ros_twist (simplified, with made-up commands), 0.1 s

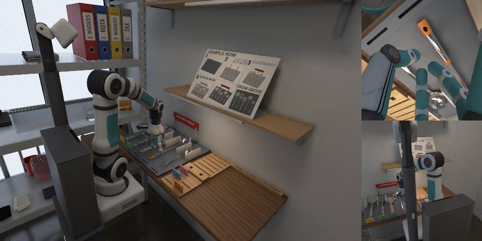R 400 154 110, -1 1 -100, 100 1 -1, 18, tips 0 -17 147, 111 -36 131, 10 14 146, -10 14 147, -113 -37 129. Base. Camera -200 -707 748, 62 67 -41, 75 -66 6

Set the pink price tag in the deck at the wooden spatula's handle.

twist: {linear: {x: 0.057, y: -0.176, z: -0.029}, angular: {x: 0.00, y: 0.00, z: 0.00}}
gripper: {position: 0.018}
thumb: {thumb_x: 0.000, thumb_y: 0.000, thumb_z: 0.000}
index: {index_x: 0.000, index_y: 0.000, index_z: 0.000}
middle: {middle_x: 0.000, middle_y: 0.000, middle_z: 0.000}
ring: {ring_x: 0.000, ring_y: 0.000, ring_z: 0.000}
little: {little_x: 0.000, little_y: 0.000, little_z: 0.000}
cmd_vel: {linear: {x: 0.000, y: 0.000}, angular: {z: 0.00}}
